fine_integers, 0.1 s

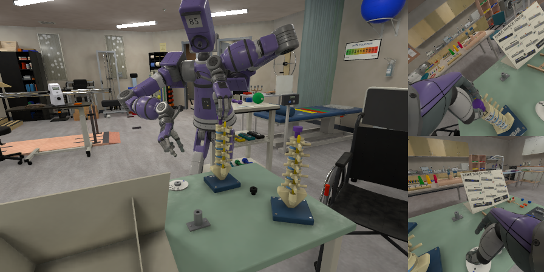R 467 18 152, 5 57 -82, 100 -9 0, 28, tips 15 17 125, 15 76 125, 6 43 74, -10 40 66. L 405 187 302, 0 0 -100, -82 -57 0, 18, tips 15 -31 124, 24 -64 125, 6 -64 125, -10 -42 56. Base. Camera 1248 425 473, -90 -33 -28, -34 94 -2
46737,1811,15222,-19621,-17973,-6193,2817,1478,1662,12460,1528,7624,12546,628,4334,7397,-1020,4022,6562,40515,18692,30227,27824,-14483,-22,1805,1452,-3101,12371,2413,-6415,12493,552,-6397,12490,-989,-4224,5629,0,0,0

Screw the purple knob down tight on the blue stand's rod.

46760,1804,15187,-19626,-17971,-6186,2855,1495,1626,12458,1531,7552,12543,629,4336,7409,-1022,4073,6598,40622,18656,30322,23497,-20787,-39,305,2057,-6990,10371,2113,-4426,11693,500,-4500,11488,-987,-4253,5591,7,-20,-1
